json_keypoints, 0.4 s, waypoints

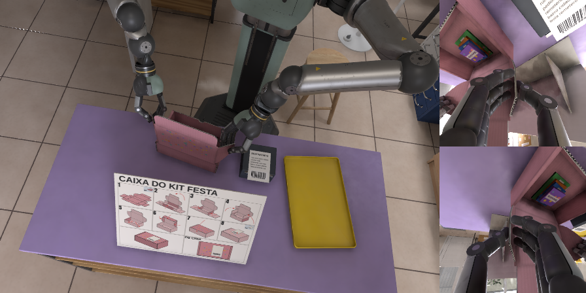R 577 -176 1000, 44 32 -84, -63 77 -3, 0, tips 0 -11 144, 23 6 145, 0 6 147, -23 7 146. L 558 95 998, 47 -26 -84, 54 84 4, 0, tips 0 10 145, 23 -6 146, 0 -7 147, -23 -8 146. Base. Camera 1018 170 1899, -44 -10 -89, -42 90 10
{"right": {"points": [524.8, -214.7, 1100.3, 583.7, -183.6, 1000.0, 571.1, -168.1, 999.4], "thumb": [0.0, -10.8, 144.3], "index": [23.0, 5.6, 144.9], "middle": [0.0, 5.8, 146.8], "ring": [-23.0, 6.5, 146.5]}, "left": {"points": [501.3, 126.8, 1099.1, 563.2, 103.7, 998.4, 552.4, 86.9, 997.6], "thumb": [0.0, 9.7, 144.9], "index": [23.0, -6.0, 146.4], "middle": [0.0, -6.7, 147.0], "ring": [-23.0, -8.1, 146.2]}, "base": [0.0, 0.0, 0.000]}

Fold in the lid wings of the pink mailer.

{"right": {"points": [506.5, -180.6, 1096.3, 572.5, -170.6, 996.1, 566.2, -151.6, 995.8], "thumb": [0.0, -1.2, 140.6], "index": [23.0, 3.2, 143.8], "middle": [0.0, -0.3, 144.5], "ring": [-23.0, 1.2, 144.7]}, "left": {"points": [487.6, 89.9, 1095.8, 554.2, 88.8, 995.5, 550.0, 69.1, 995.0], "thumb": [0.0, -1.0, 140.1], "index": [23.0, -2.2, 144.9], "middle": [0.0, 0.1, 144.9], "ring": [-23.0, -3.7, 144.9]}, "base": [0.1, 0.0, 0.000]}
